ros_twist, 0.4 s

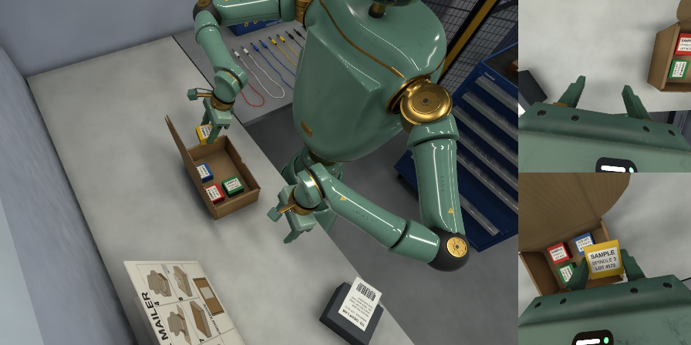R 444 -123 150, 34 -5 -94, -13 -99 1, 55. L 399 258 158, 20 -4 -98, -18 -98 0, 68. Base. Camera 687 482 945, -33 -43 -84, -87 49 10

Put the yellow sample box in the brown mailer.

right_twist: {linear: {x: -0.042, y: 0.137, z: -0.067}, angular: {x: 0.00, y: 0.00, z: 0.30}}
right_gripper: {position: 0.042}
left_twist: {linear: {x: 0.000, y: 0.000, z: 0.000}, angular: {x: 0.00, y: 0.00, z: 0.00}}
left_gripper: {position: 0.068}
cmd_vel: {linear: {x: 0.000, y: 0.000}, angular: {z: 0.000}}
